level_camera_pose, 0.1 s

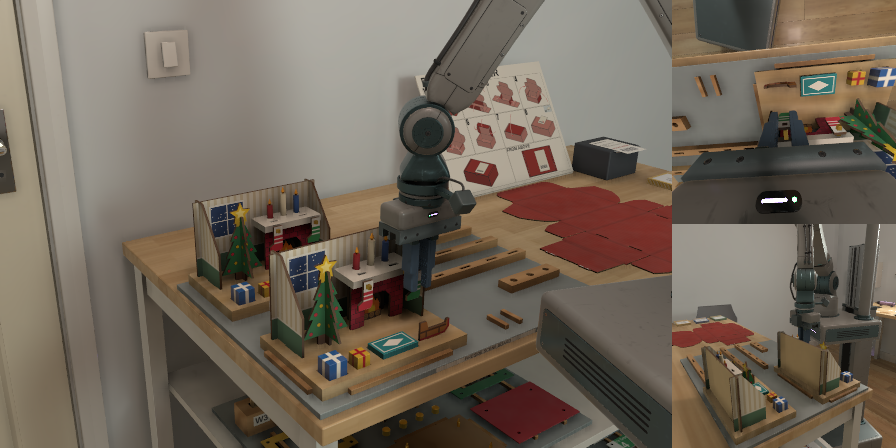R 119 448 942, 0 100 0, -82 0 -57, 15. Camera 549, 0 36 93, 100 -1 0
R530612486500600500418500443015

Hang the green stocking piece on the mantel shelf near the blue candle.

R529612487500600500418500443009
